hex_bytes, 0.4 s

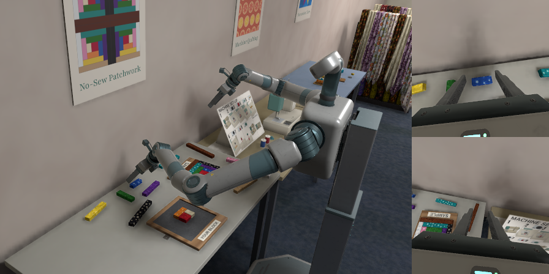R 92 793 1955, -50 82 28, 49 0 87, 45. L -282 1049 1567, -53 78 33, 53 0 85, 88. Base. Camera 1106, 3 46 89, 100 -7 0

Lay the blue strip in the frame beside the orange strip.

800800800800800800A628037F080680080080050C800800800
